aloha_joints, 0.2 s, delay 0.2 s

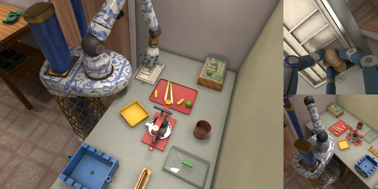R joints -61 44 -15 119 25 25 -74, 307 283 30, -5 -5 -100, -19 98 -4, 30, tips 0 -22 147, 22 13 147, -19 11 146. Torso joints 591. Base. Camera 446 -669 882, -13 61 -78, 98 21 0
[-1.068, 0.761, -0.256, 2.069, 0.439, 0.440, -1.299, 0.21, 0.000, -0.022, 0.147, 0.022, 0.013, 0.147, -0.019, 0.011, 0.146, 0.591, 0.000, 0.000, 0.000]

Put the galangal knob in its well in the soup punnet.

[-1.062, 0.770, -0.248, 2.067, 0.443, 0.430, -1.302, 0.11, 0.000, -0.018, 0.146, 0.017, 0.009, 0.145, -0.017, 0.012, 0.146, 0.591, 0.000, 0.000, 0.000]
